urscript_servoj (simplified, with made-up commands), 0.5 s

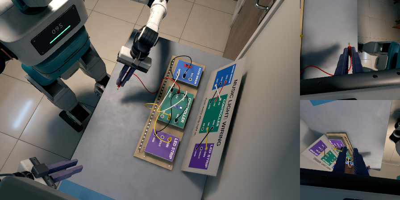R joints 81 73 -65 92 -60 79 110, 500 -306 227, 24 62 -75, -97 10 -23, 20. L joints 61 40 -55 114 -83 88 10, 372 53 131, -16 -52 -84, -81 -41 41, 10. Torso joints 343. Camera 732 -214 1071, -21 28 -94, 78 63 2
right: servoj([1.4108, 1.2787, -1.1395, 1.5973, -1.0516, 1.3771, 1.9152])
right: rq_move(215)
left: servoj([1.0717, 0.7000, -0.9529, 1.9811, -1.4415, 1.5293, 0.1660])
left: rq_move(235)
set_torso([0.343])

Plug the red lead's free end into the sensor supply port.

right: servoj([1.4112, 1.2787, -1.1397, 1.5976, -1.0525, 1.3772, 1.9158])
left: servoj([1.0918, 0.8566, -0.8761, 1.9983, -1.3937, 1.4886, 0.6844])
left: rq_move(255)
